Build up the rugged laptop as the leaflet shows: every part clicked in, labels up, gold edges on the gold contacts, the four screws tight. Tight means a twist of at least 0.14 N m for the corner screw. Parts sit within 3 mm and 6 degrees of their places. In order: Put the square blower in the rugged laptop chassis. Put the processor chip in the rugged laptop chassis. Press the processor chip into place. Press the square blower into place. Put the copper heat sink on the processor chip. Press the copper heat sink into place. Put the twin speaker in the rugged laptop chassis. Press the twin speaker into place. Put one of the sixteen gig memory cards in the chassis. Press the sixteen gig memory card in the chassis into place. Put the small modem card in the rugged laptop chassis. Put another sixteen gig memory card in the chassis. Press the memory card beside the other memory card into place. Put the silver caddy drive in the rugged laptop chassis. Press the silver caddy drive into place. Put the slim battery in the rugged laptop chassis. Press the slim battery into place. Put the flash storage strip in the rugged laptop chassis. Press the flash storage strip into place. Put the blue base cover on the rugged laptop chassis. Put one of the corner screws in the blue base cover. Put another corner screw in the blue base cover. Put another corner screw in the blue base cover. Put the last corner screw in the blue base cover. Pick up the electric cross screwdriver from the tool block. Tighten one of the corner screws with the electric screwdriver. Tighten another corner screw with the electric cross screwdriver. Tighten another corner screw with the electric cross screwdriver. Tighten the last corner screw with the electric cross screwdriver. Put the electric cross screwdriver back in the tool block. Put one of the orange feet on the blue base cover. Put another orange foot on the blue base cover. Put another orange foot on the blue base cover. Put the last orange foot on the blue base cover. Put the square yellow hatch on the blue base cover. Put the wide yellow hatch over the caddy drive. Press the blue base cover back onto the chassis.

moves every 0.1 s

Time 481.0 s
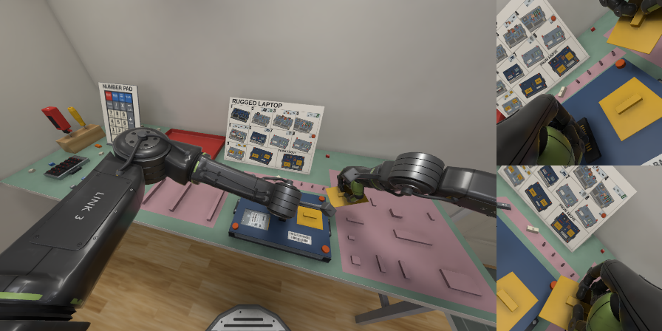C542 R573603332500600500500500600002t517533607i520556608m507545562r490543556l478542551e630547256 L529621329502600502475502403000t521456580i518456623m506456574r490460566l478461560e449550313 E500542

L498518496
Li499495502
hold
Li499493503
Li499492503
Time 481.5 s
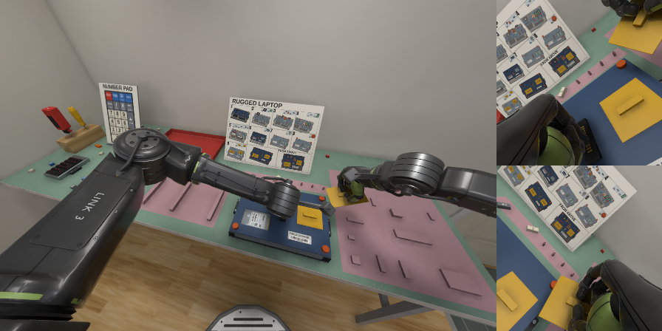C542 R573604332500600500500500600002t517533607i520556608m507545562r490543556l478542551e630547256 L529621330502600502475502403000t521456580i518458622m506456574r490460566l478461559e448550313 E500542

hold
L498516494i498491503
L498506495498500502500i498490503
L495495495498499502500i498489504
L480488499499497502500i498490503
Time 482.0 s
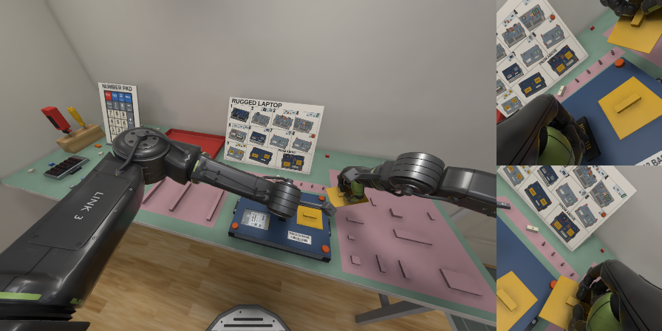C542 R573604332500600500500500600002t517533607i520556608m507545562r490543556l478542551e630547255 L528620328500600500475500403000t521456580i517452625m506456574r490460566l478461559e448550313 E500542

L463484501500497501500i499494502
L450486501500497500500i500503499e457485496
L445488500500496500500i501506498
L444490500500496500500
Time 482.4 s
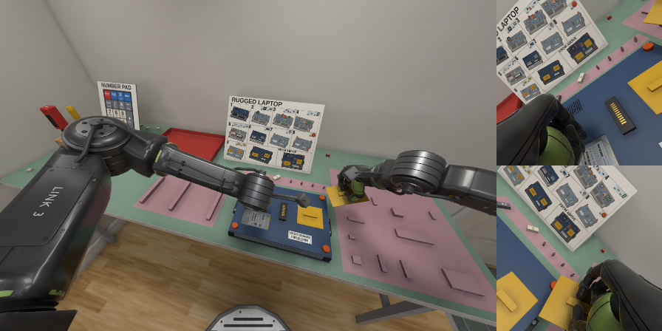C542 R573602332500600500499500600002t517533607i520556608m507545562r490543556l478542551e630547255 L509613329500600500480500402000t521456580i517450625m506456574r490460566l478461559e430543311 E500542

L446490502500496500500e450491486
L445492502499496501500e451492482
L445491501499497501500e450493477
L445492501499497501500e449494472
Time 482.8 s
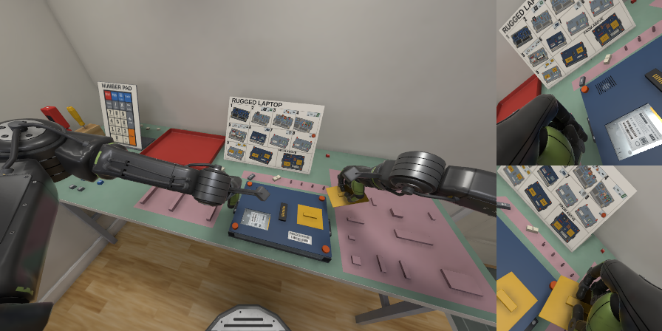C542 R573603332500600500500500600002t517533607i520556608m507545562r490543556l478542551e630547255 L485611329500600500486500401000t521456580i517452624m506456574r490460566l478461560e407541302 E500542

L445491501500496501500e451495468
L445491501500496501500e453497464
L445491501499496500500
L445492501499496500500
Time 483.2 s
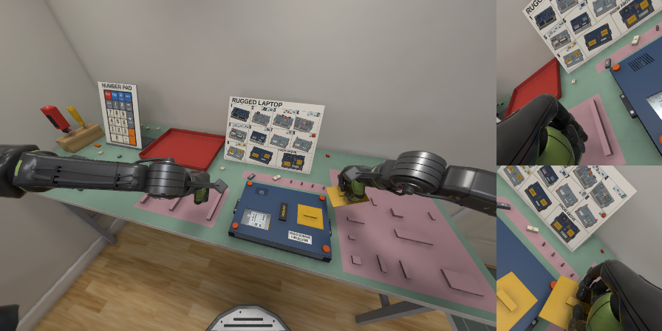C542 R573603332500600500500500600002t517533607i520556608m507545562r490543556l478542551e630547255 L462607330499600499491499400000t521456580i517452624m506456574r490460566l478461559e387540287 E500542

L445492501500497501500
L445492501500497501500
L445491501499496501500e472507453
L445491501499496500500e478507454
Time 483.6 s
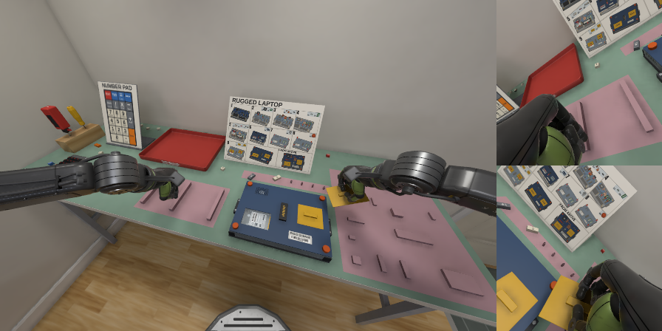C542 R573603332500600500500500600002t517533607i520556608m507545562r490543556l478542551e631547255 L438604331498600499497499400000t521456580i517452624m506456574r490460566l478461560e373543266 E500542

R497500499 L449492501500496500500
R483503497500501502500 L469495500
R468506496500503505500 L489497500
R461507496500504506500
